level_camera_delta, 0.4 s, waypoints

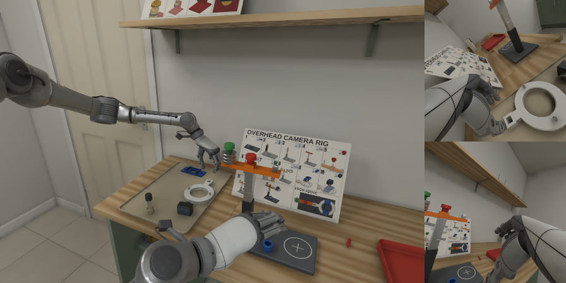R 91 400 417, 49 66 57, 76 -64 10, 104, tips 9 -10 133, 25 112 135, 6 113 135, -11 113 131. L -18 528 958, 1 100 0, -89 1 45, 45, tips 14 -20 134, 26 -81 136, 7 -81 135, -11 -44 71. Base. Camera 624, 0 38 92, 100 1 0

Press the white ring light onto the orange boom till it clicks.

R500500500t500500500i500500500m500500500r500500500 L499521502500498501499t500500500i500500500m500500500r500500500 B500500500
